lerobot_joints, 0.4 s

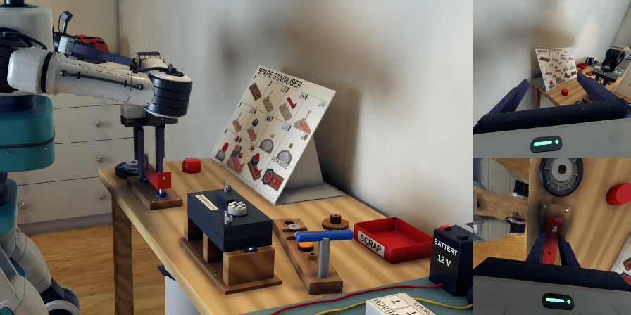R joints 79 13 -88 106 -100 92 -6, 359 9 56, 0 0 -100, 99 13 0, 33. L joints -40 34 71 122 -55 71 -38, 335 410 270, 80 -57 -17, -53 -81 24, 128. Torso joints 319. Base. Camera 122 -1586 560, 26 92 -28, 96 -27 2
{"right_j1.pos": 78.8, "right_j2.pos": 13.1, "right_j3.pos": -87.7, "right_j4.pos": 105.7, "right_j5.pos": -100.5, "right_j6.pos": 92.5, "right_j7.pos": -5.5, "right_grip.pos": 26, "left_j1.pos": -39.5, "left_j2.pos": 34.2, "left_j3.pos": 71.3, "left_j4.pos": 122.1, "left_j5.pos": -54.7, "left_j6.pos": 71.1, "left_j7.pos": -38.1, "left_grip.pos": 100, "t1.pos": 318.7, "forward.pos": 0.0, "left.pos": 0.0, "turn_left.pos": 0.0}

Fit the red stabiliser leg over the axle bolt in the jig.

{"right_j1.pos": 77.2, "right_j2.pos": 13.2, "right_j3.pos": -89.3, "right_j4.pos": 105.2, "right_j5.pos": -102.6, "right_j6.pos": 90.9, "right_j7.pos": -5.9, "right_grip.pos": 35, "left_j1.pos": -39.5, "left_j2.pos": 34.2, "left_j3.pos": 71.3, "left_j4.pos": 122.1, "left_j5.pos": -54.7, "left_j6.pos": 71.2, "left_j7.pos": -38.1, "left_grip.pos": 100, "t1.pos": 318.8, "forward.pos": 0.1, "left.pos": 0.1, "turn_left.pos": 0.0}
